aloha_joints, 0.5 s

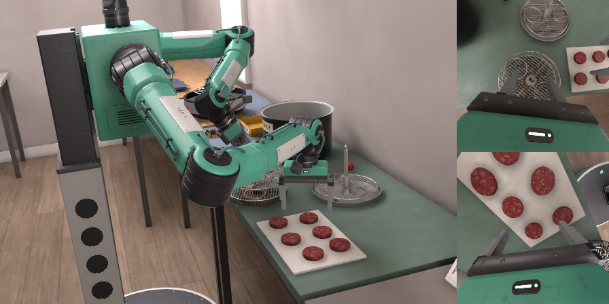R joints 22 67 -37 117 65 -89 -24, 451 -398 71, 0 0 -100, -89 46 0, 110. L joints 90 -9 -110 116 49 -87 -62, 390 -154 147, 55 -13 -82, -24 -97 -1, 60. Torso joints 688. Base. Camera -40 -1515 677, 23 91 -34, 96 -28 -8
[1.563, -0.153, -1.927, 2.021, 0.850, -1.527, -1.085, 0.55, 0.383, 1.167, -0.639, 2.042, 1.137, -1.548, -0.413, 1.00, 0.688, 0.000, 0.000, 0.000]

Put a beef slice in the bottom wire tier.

[1.562, -0.154, -1.929, 2.019, 0.849, -1.526, -1.084, 0.55, 0.476, 1.088, -0.712, 2.017, 1.104, -1.606, -0.436, 1.00, 0.689, 0.000, 0.000, 0.000]
